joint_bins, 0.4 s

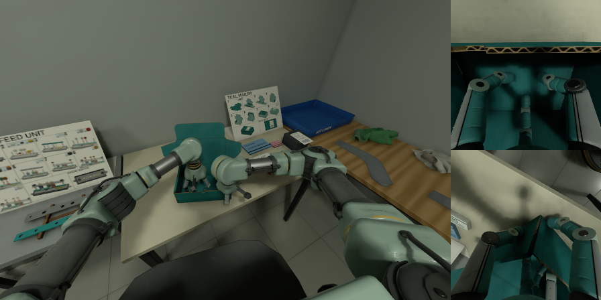R joints 70 31 -89 114 90 -117 26, 489 -142 842, 33 -15 -93, -8 98 -19, 50, tips 0 -14 147, 42 24 147, -31 20 147. L joints 66 4 -73 66 100 -114 25, 554 -9 818, 1 0 -100, -33 94 0, 45, tips 0 31 147, 26 -16 147, -26 -16 147. Torso joints 367. Base. Camera 106 -23 1412, 74 -19 -65, -25 -97 0

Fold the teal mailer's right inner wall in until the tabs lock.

129 128 129 127 128 128 127 78 128 128 128 124 126 128 128 128 128 128 128 128 128 128 128 128 87 128 126 129 128 129 128 128 128 128 128 128 128 128
